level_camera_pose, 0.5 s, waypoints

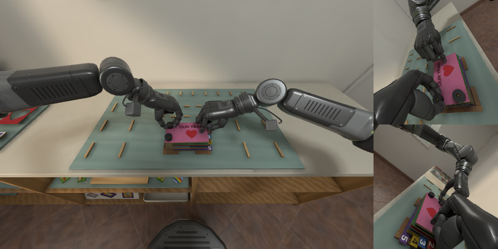R 57 345 277, -37 93 0, -93 -37 0, 0, tips 21 44 80, 17 50 125, 6 43 74, -10 40 66, -22 39 60. L -62 339 302, -1 100 0, -93 -1 -36, 18, tips 19 -30 124, 24 -63 125, 6 -64 125, -10 -40 59, -21 -40 53. Base. Head 0 36. Camera 420, 0 75 66, 100 0 0
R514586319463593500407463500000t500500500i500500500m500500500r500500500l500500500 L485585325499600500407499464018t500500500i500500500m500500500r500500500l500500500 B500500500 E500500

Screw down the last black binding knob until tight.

R514591319466594499406466500000i499505501m500500501 L485585326500600500424500565003t492488496i499503499m500504498r499498497l500498497
